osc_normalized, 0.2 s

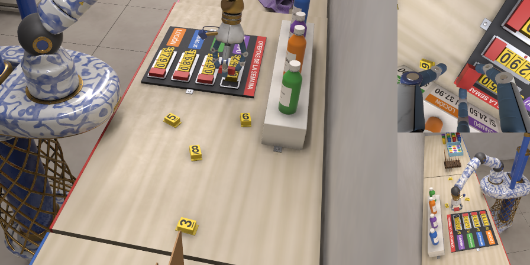R 515 271 107, -1 -18 -98, 0 98 -18, 61, tips 0 -45 147, 33 15 150, -31 15 150. Base. Camera 690 -927 945, -16 71 -68, 98 22 0

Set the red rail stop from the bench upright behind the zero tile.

[-0.031, -0.071, 0.002, -0.218, 0.005, 0.001, 0.35, 0.000, 0.000, 0.000, 0.000, 0.000, 0.000, 0.000, 0.000, 0.000, 0.000, 0.000, 0.000]
